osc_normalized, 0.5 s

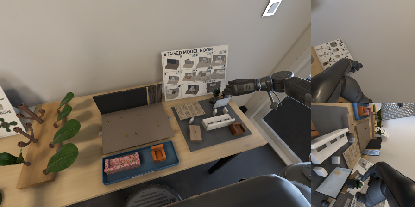R 476 -530 134, 70 2 -71, -2 100 0, 18, tips 15 23 124, 15 70 125, 6 43 74, -10 40 66, -22 39 60. L 248 483 378, 81 -57 13, -57 -82 -4, 96, tips 15 12 123, 21 -106 124, 4 -106 125, -13 -107 122, -28 -104 102. Base. Head -14 50. Camera 64 -20 665, 62 -16 -77, -25 -97 0

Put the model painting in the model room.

[-0.012, -0.002, -0.137, -0.001, -0.007, -0.007, 0.62, 0.000, 0.000, 0.000, 0.000, 0.000, 0.000, 0.000, 0.000, 0.000, 0.000, 0.000, 0.000, 0.000, 0.000, 0.000, 0.000, 0.000, 0.000, 0.000, 0.000, 0.000, -1.00, 0.000, 0.000, 0.000, 0.000, 0.000, 0.000, 0.000, 0.000, 0.000, 0.000, 0.000, 0.000, 0.000, 0.000, 0.000, 0.000, 0.000, 0.000, 0.000, 0.000]
